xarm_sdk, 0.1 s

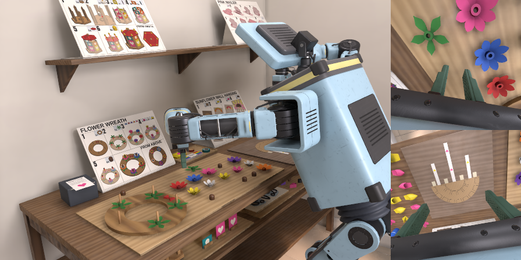R 424 -370 285, 0 0 -100, 0 100 0, 110. L 585 207 67, 0 0 -100, -78 63 0, 29. Base. Camera -467 1177 600, 68 -69 -26, -72 -69 -6
right.set_servo_cartesian([424.0, -369.8, 285.2, -179.9, 0.1, 180.0])
right.set_gripper_position(850)
left.set_servo_cartesian([585.1, 207.1, 67.4, 179.8, -0.1, -129.0])
left.set_gripper_position(223)
base.move(0.0, 0.0, 0.0)

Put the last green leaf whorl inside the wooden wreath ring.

right.set_servo_cartesian([424.1, -369.9, 285.2, -180.0, 0.1, 180.0])
left.set_servo_cartesian([598.0, 162.7, 57.4, 180.0, 0.0, -129.0])
base.move(-0.1, 0.2, 0.0)
